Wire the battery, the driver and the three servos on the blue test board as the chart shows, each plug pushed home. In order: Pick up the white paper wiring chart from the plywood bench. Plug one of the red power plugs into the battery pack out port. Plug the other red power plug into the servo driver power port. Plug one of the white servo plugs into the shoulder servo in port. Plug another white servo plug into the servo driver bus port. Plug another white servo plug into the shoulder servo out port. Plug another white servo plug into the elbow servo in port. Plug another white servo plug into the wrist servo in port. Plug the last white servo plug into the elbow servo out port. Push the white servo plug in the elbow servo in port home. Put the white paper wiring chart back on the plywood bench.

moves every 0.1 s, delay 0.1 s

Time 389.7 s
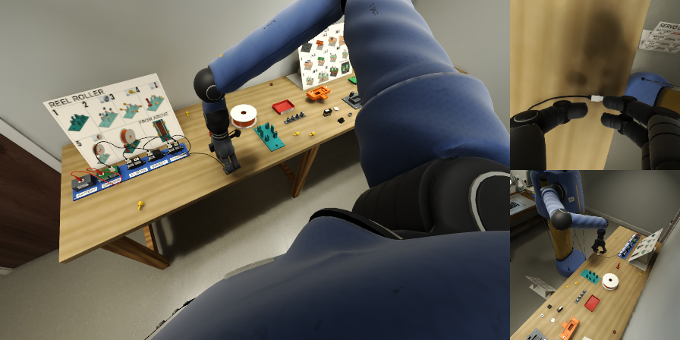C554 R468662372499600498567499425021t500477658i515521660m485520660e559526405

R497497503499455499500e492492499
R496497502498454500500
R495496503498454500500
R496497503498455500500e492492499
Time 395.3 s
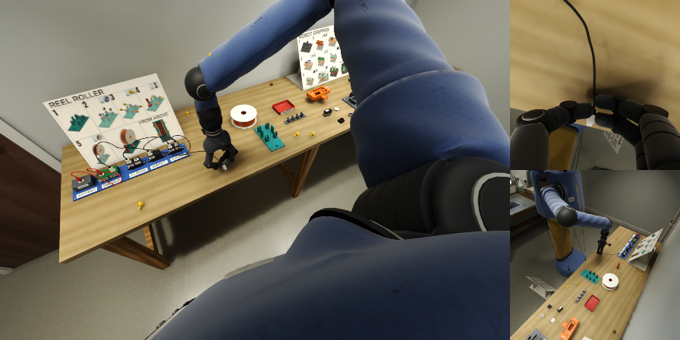C554 R464662374502600497572500570001t500486658i515508659m485511660e551522404

R455473472509464516500e498490498
R452479475507468521500e517504501
R451482480504480527500e536524504
R450484484501495531500e545541506
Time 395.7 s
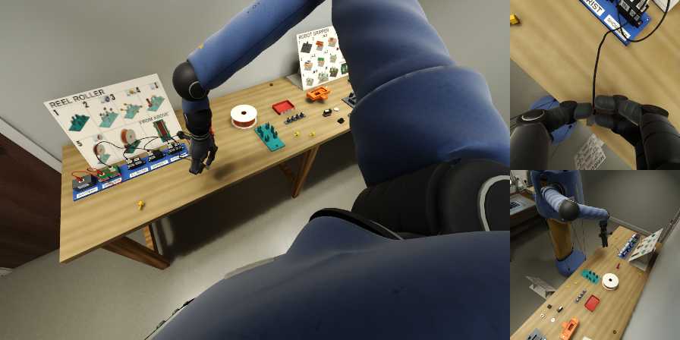C554 R446651364479598505530501595001t500486658i515508659m485511660e548516404

R448485487500509532500e531547506
R446487488502520530500e503548507
R445489491505524526500e474542506
R446492495508525523500e451538503
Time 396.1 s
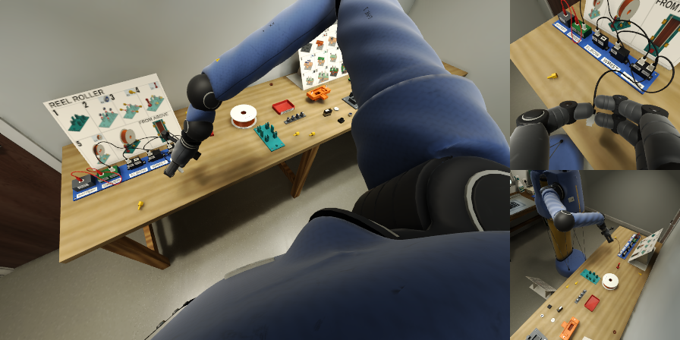C554 R421644357442581512535511593001t500486658i515508659m485511660e553531406

R454495499509522518500
R464496503510517514500
R470498506511515511500
R473499505511513509500
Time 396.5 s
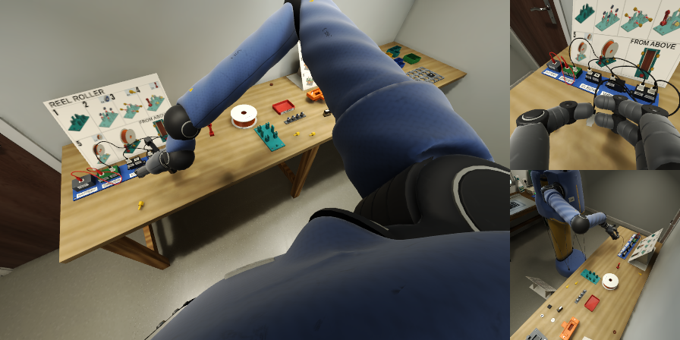C554 R402641358431561540558514580001t500486658i515508659m485510660e529542406

R479499504508509506500
R487500503506506503500
R493500503505505502500t500504498e483528495
R493501502505504502500e485525494
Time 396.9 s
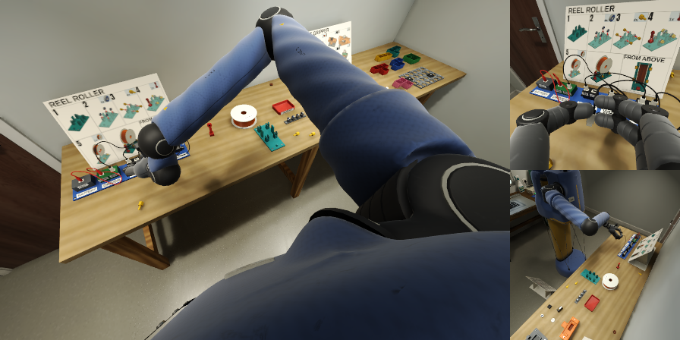C554 R393640361432550554567511574001t500486658i515508659m485510660e513554403

R492501502504504501500e485527494
R491500501504504501500e488538493
R490499500505503502500e498555490
R492501501505503501500e507570487
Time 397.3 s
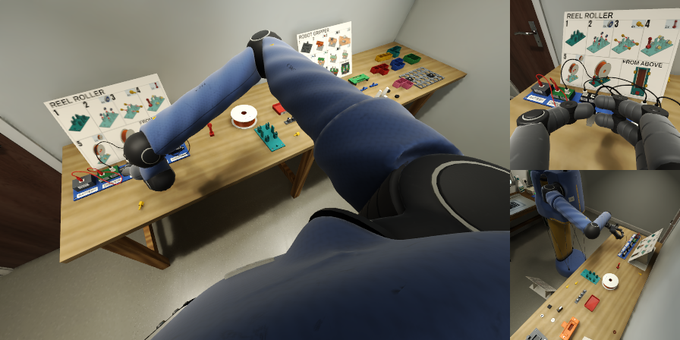C554 R389641362434544561570508571001t500486659i515508659m485511661e507574399

R494502503504504501500e509567487
R494501502504504502500
R494501501505504502500
R494500500505503502500
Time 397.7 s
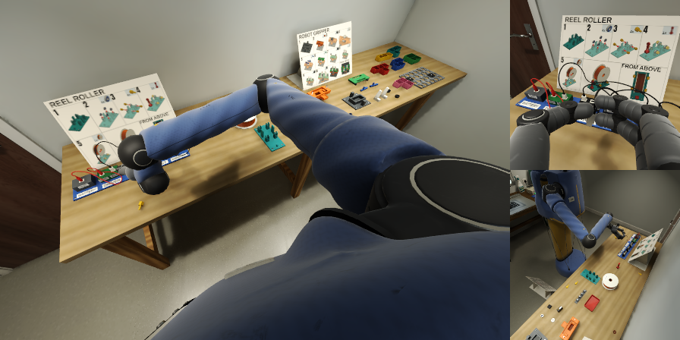C554 R386641364436541565573505568001t500486659i515508659m485511661e511595394

R494501500505503502500e495507495
R491500502506504502500e492502497
R478508512515507501500e472491495
R464514523525511500500e445468495
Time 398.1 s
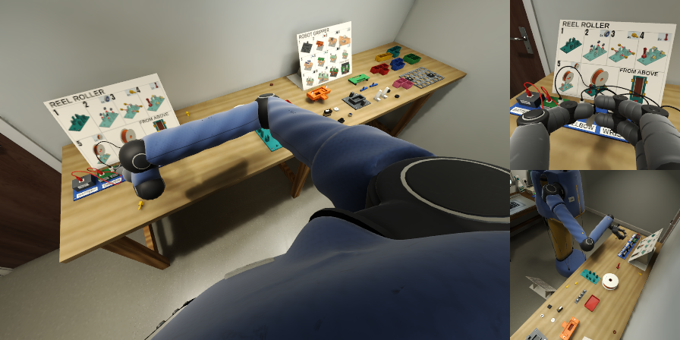C554 R383641367439535571576502565001t500486659i515508659m485511661e511606389

R466517525525510499500e443460494
R479516521518506499500
R490511515509502499500
R496506508503501500500
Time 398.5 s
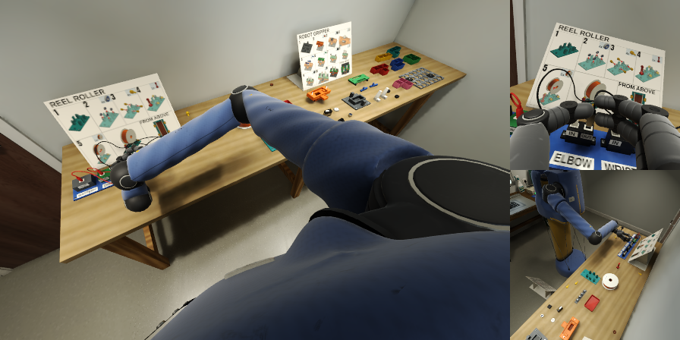C554 R371648377449510586584483552001t500486659i515508659m485511661e492596386

R499502503501500500500
hold
hold
hold
